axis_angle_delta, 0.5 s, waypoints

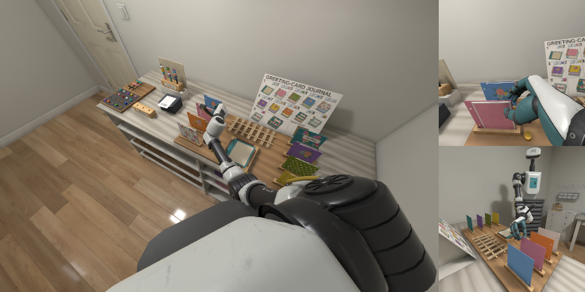R 662 -280 153, 76 10 -65, 35 -90 26, 20, tips 15 29 124, 24 64 125, 6 65 125, -10 40 66, -21 39 60. Base. Head -25 55. Camera 57 -34 733, 52 -24 -82, -42 -91 0

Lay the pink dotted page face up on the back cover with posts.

position: 1.1 2.0 -2.0; rotation: -0.59 -0.81 0.04 0.7; gripper: 2.0; thumb: 0.0 0.0 0.0; index: 0.0 0.0 0.0; middle: 0.0 -0.1 0.1; ring: 0.0 0.0 0.0; little: 0.0 0.0 0.0
base: 0.0 0.0 0.0
